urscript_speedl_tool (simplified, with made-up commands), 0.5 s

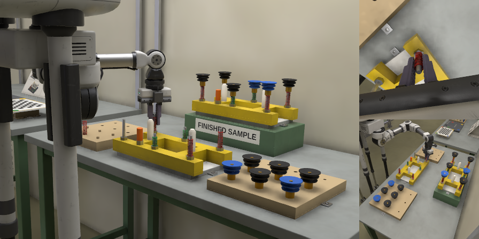R -83 342 1572, 0 100 1, 92 -1 39, 16. Base. Camera 407, 0 21 98, 100 -2 0

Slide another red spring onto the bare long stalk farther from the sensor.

speedl(in_tool([0.000, 0.000, 0.000, 0.00, 0.00, 0.00]), a=5)
rq_move(191)
set_base([0.000, 0.000, 0.000])
